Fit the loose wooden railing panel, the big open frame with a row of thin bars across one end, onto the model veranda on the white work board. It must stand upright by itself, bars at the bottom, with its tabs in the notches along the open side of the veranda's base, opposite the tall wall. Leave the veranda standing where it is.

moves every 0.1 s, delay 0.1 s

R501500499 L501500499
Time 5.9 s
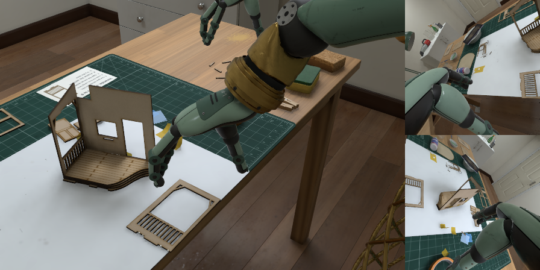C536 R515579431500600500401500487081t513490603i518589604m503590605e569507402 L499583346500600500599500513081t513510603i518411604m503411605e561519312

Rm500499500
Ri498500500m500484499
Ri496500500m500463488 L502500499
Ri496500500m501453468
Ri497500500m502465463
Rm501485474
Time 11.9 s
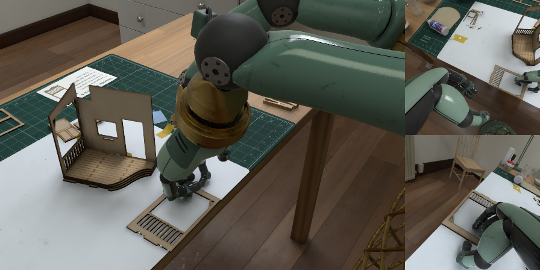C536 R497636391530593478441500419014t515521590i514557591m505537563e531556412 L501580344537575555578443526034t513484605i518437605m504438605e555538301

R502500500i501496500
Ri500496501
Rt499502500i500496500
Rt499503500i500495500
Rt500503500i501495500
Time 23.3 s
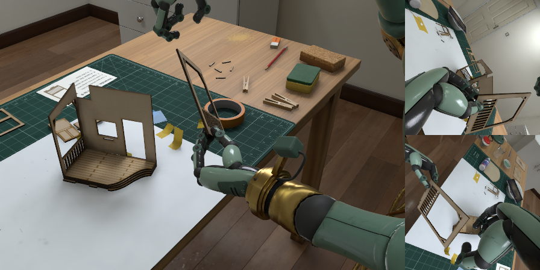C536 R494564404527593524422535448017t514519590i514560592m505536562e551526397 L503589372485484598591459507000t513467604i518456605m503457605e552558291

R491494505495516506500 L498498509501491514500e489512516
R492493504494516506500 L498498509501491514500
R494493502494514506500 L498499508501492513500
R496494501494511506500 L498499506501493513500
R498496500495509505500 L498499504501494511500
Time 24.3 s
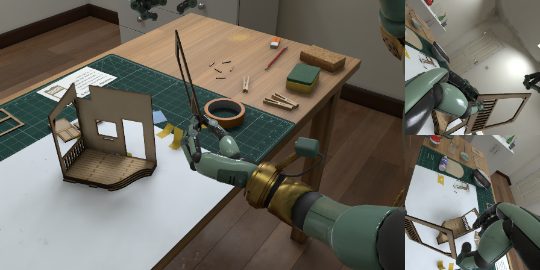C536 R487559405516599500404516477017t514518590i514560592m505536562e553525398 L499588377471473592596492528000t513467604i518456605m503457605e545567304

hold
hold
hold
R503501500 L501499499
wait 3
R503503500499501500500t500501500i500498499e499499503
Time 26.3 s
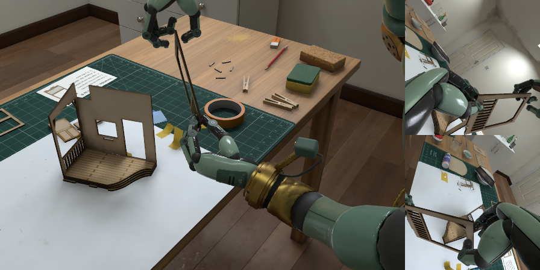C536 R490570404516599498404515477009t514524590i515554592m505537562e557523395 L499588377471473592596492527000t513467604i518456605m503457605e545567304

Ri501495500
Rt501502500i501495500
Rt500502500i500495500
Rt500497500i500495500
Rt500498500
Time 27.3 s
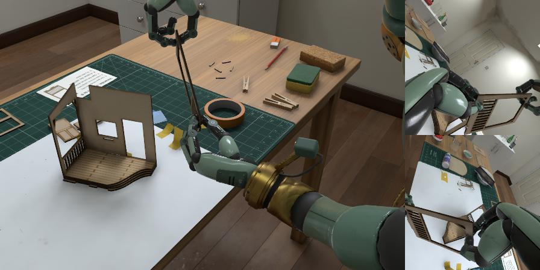C536 R490570404516599498404515477000t515530590i516543592m505537563e557523395 L499588377471473592596492527000t513467604i518456605m503457605e545567304

Rt501502499i501497498m500500499
Rt501503498i501495497m500500497
hold
Rt500505498m500500497
Rm500500497
hold
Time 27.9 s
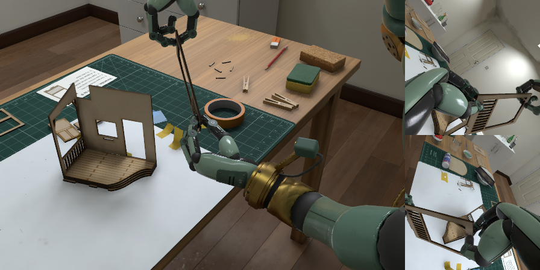C536 R490570404516599498404515477000t515530590i516542591m505537560e557523395 L499588377471473592596492527000t513467604i518456605m503457605e545567304

Rm500500497 Lt500491497i499506498m501503499
Lt500497499i500502499m500501500
Lt500501500i500499500m500499500
Rm500500498 Lt500502500i500498500m500498500
Lt500503500i500497500m500497500
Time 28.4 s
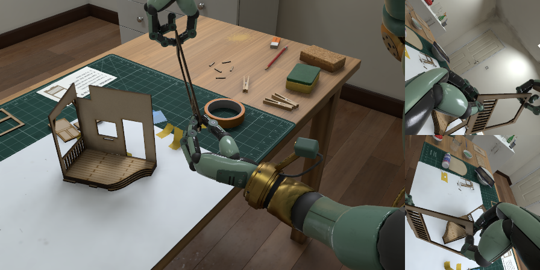C536 R490570404515599498404515477000t515531590i516542591m506537556e557523395 L499588377471473592596492527000t513468604i518455605m503456605e545567304

Lt500504500i500496500m500496500
Rm500501498 Lt500512500i500488500m500488500
Lt500511500i500487500m500488500
Lt500509500m500489500
hold
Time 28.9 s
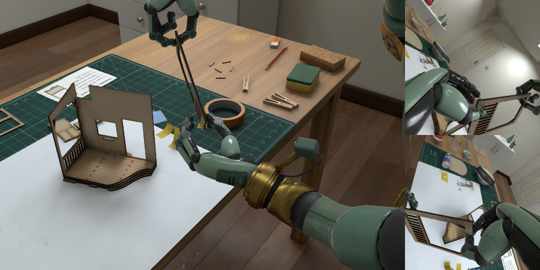C536 R490570404516599498404515477000t515531590i516542591m506538553e557523395 L499587377471473592596492527021t513478604i518444605m503445605e545567304

hold
hold
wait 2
L502500498
R501498499501498502500 L504502492
R499497498502495504500 L506504486
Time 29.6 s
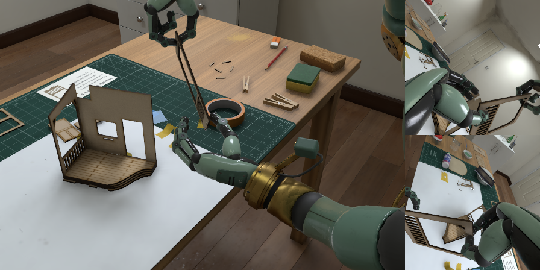C536 R490570404516599498404515477000t514531590i516542592m506538553e557523395 L499588377471473592596492527031t512482604i518439605m503439605e545567303

R497496497504493507500e500498503 L507505481
R494497495505491509500e501497505 L507506480
R492499493506489510500e499499503 L507505481500500501500
R489502493507488510500e497501501 L506504484
R487504492507488510500 L505503487
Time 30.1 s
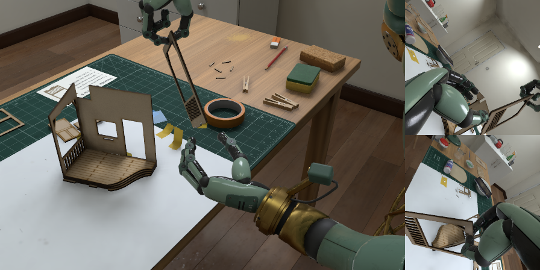C536 R486569402502600507407505464000t514531590i516542592m506538553e559521396 L502590367471473592596493528031t512482604i518439605m503439605e548567296

R486506491506488511500 L504503489
R485507491506488511500 L504503491
R485508492507488511500 L504502492
R485510491507488511500 L503502494
R485511491506488511500 L503501495
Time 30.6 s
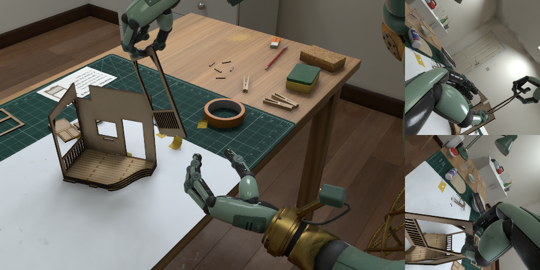C536 R477572398480596519418494443000t514531590i516542592m506538553e557522397 L504592361471473592596493528031t512482604i518439605m503439605e550568292

R484512491506488510500 L503501495
R483513491507488510500 L502501496
R483514491507488511500 L502501497
R484515492506488511500 L502501497
R484516492506487511500 L502500498
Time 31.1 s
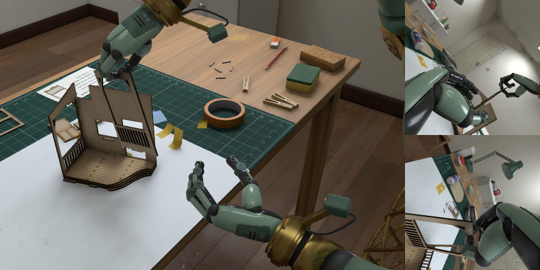C536 R466579392457587523435488425000t514531590i516542592m506538553e551525402 L505593358472473592596493528031t512482604i518439605m503439605e551568290

R484517493507487511500 L502500498
R485518494507488511500 L502500499
R486519494506488511500 L502500499
R487520495506487511500 L502500499
R488521497507488511500 L502500499
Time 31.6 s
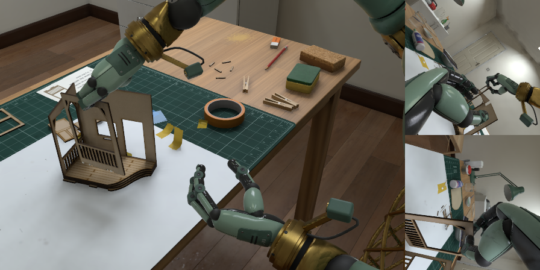C536 R456588388436574521457488411000t514531590i516542591m506538553e541534416 L505593357471473592596493528031t512482604i518439605m503439605e552568289

R492519500506490509500
R496516501504492507500
R500512501503494505500
R503508501502496503500
R504504500500498502500
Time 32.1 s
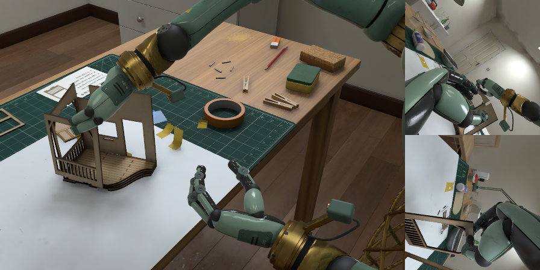C536 R450597388423561516474492404000t514531590i516542591m506538553e534549427 L505593357472473592596493528031t512482604i518439605m503439605e552568288

R503501500
hold
hold
R505504504498501500500
R507505509496502501500
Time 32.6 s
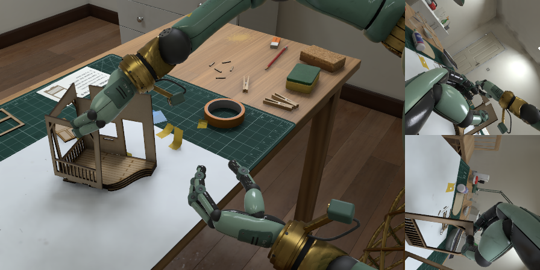C536 R450598388421560514476492403000t514531590i516543592m506538553e534551429 L505593357472473592596493528031t512482604i518439605m503439605e552568288

R506504510
R505503507
R504502503501500500500
R504502499502500500500
R504501498501500499500
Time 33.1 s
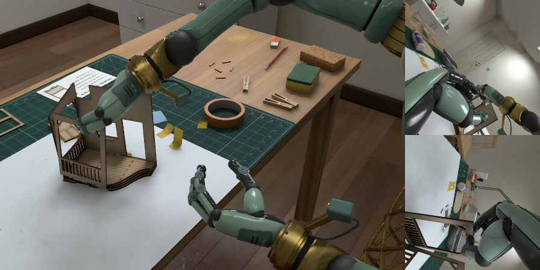C536 R452600392421560514474488404000t514531590i516543592m506538553e535556436 L505593357472473592596493528031t512482604i518439605m503439605e552568288

R504500499500501498500
R503500499499501497500
R502500500499500497500
hold
R502500500500500499500
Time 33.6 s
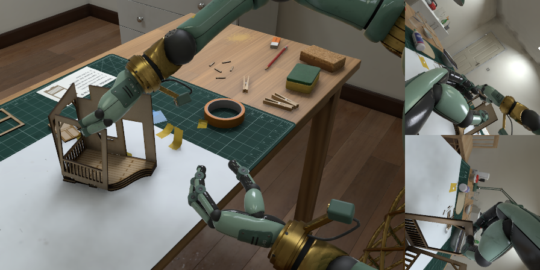C536 R452600392423563514473489404000t514531590i516543592m506538553e535553433 L505593357472473592596493528031t512482604i518439605m503439605e552568288

hold
hold
R501502500500500498500
R499502501500501496500
R497502502500501495500
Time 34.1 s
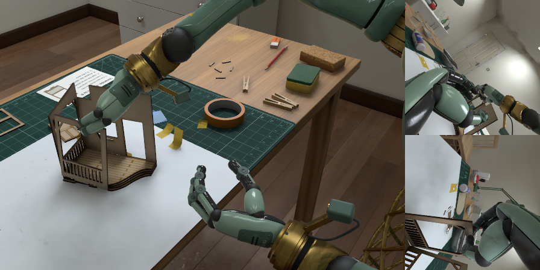C536 R452601392425565514473490404000t514531590i516543592m506538553e535551431 L505593357472473592596493528031t512482604i518439605m503439605e552568288

R495501503500500495500
R495500503500500495500
R496500503500500496500
hold
R502500501501501500500 L502500500
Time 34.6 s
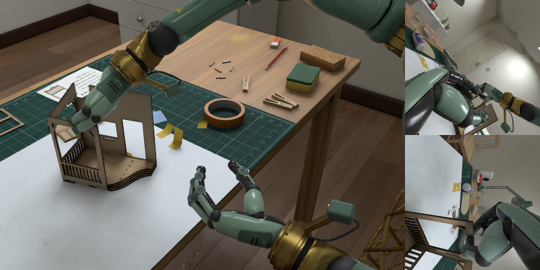C536 R449601393431571514472492404000t514531590i516543592m506538553e533548419 L505593356471473592596493528031t512482604i518439605m503439605e552568288

R503500502501501501500t502504498i501495497
R503501501500500501500
R503501501
hold
hold
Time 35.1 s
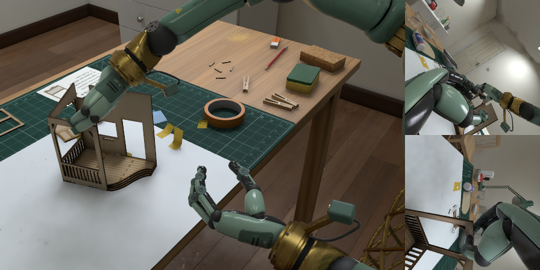C536 R448601394431571515472492404000t515531590i516542592m506538553e533549419 L505593356472473592596493528031t512482604i518439605m503439605e552568288

hold
hold
hold
R504500501
hold
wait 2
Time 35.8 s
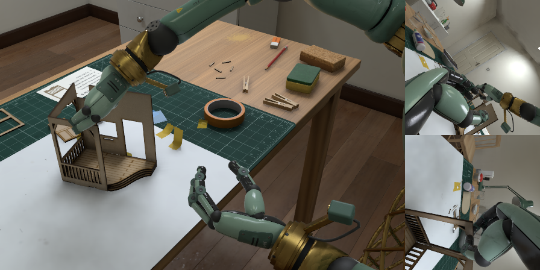C536 R449601394431571515472492404000t515531590i516542592m506538553e533548419 L505593356472473592596493528031t512482604i518439605m503439605e552568288

R502500500
R501500499501501500500
hold
hold
R503500501
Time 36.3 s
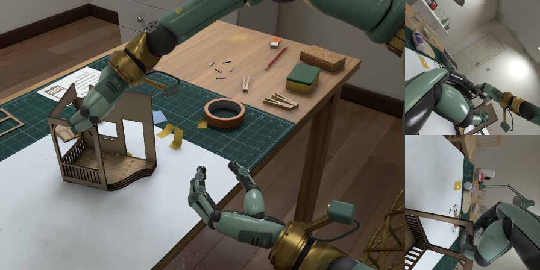C536 R448601393431571516471493405000t515531590i516542592m506538553e533548418 L505593356472473592596493528031t512482604i518439605m503439605e552568288

R503501502
R503501501499500500500
hold
hold
R502501501501500500500
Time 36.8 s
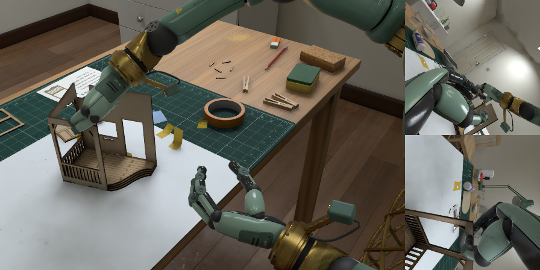C536 R448601394431571515471493405000t515531590i516542591m506538553e533549419 L505593356472473592596493528031t512482604i518439605m503439605e552568288

R502500500501499500500
hold
R502500501
R503501501
hold
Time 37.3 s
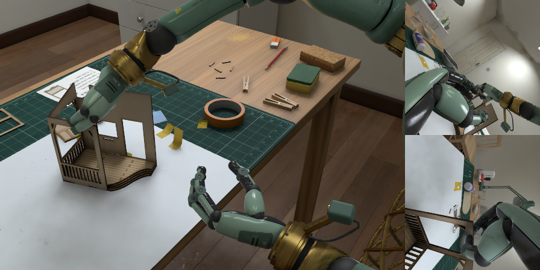C536 R448601394431571515472493404000t515531590i516542591m506538553e533549418 L505593356472473592596493528031t512482604i518439605m503439605e552568288

R503501501
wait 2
Rt501503499i501497498
Rt500501499i500499499
Rt500499500i500501500
Rt500498500i499502500
Rt500496500i499503500
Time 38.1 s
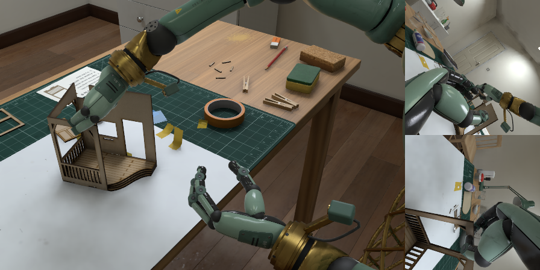C536 R448602394431571515472493404000t515530590i516543591m506538553e533549418 L505593356472473592596493528031t512482604i518439605m503439605e552568288

Rt500495501i499504500
Rt500493501i499510500m500498503
Rt500497500m500498506
Rm500499506
Rm500500505
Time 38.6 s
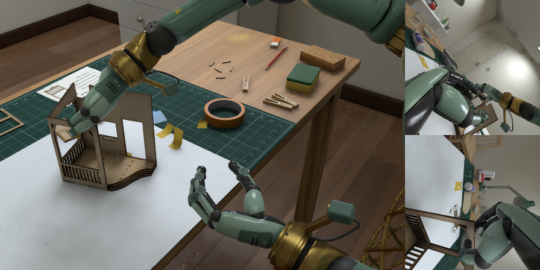C536 R448602394431571515472493404008t515523591i515552591m506536556e533549418 L505593356472473592596493528031t512482604i518439605m503439605e552568288

Rm500501504
hold
hold
R504496500t499492500i499509500
R505492500t497489501i498513500
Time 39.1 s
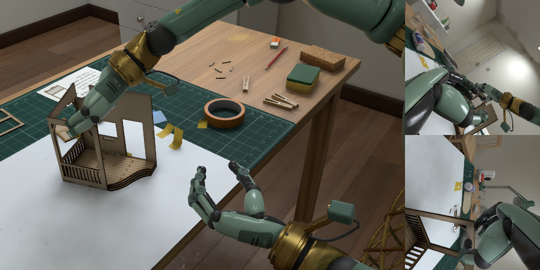C536 R448602394431571515472493404009t515524590i515555591m506537562e533549418 L505593356472473592596493528031t512482604i518439605m503439605e552568288

R507486499
R510481498t498493500
R513476498
R515474498t500498499
R516477497t501499500
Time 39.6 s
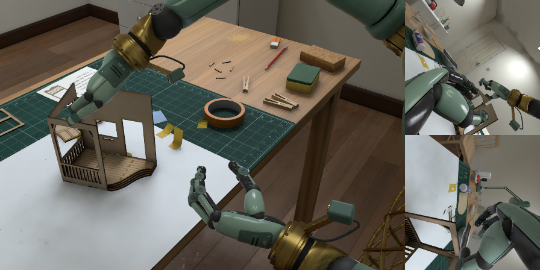C536 R451593393431571515472493404028t512512591i513567591m506537562e537541418 L505593356472473592596493528031t512482604i518439605m503439605e552568288

R515481497t501500500
R513486498
R510491498
R506496499
R503499500
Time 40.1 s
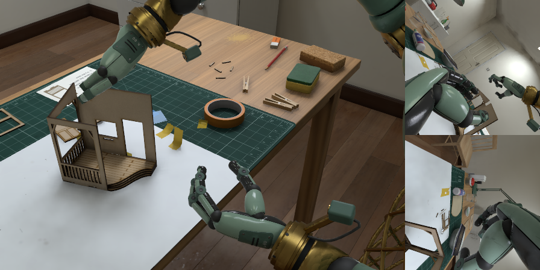C536 R458583392431571515472493404028t513511591i513567591m506537562e543532418 L505593356472473592596493528031t512482604i518439605m503439605e552568288

hold
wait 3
R501499500
hold
hold
hold
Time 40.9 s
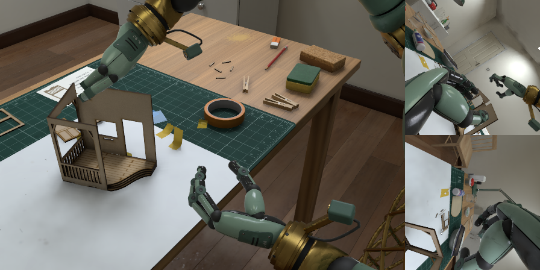C536 R458583391431571515472493404028t513511591i513567591m506537562e543531418 L505593356472473592596493528031t512482604i518439605m503439605e552568288

hold
hold
hold
hold
hold
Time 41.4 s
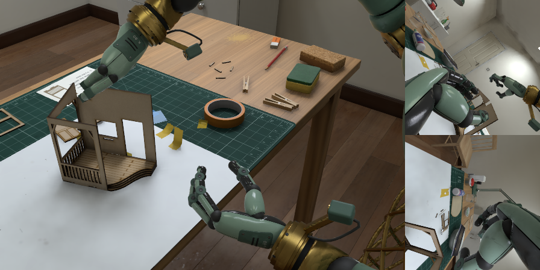C536 R458583391431571515472493404028t513511591i513567591m506537562e543531418 L505593356472473592596493528031t512482604i518439605m503439605e552568288

hold
hold
hold
hold
hold
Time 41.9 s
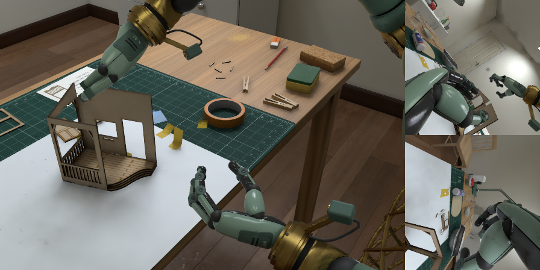C536 R458583391431571515472493404028t513511591i513567591m506537562e543531418 L505593356472473592596493528031t512482604i518439605m503439605e552568288

done
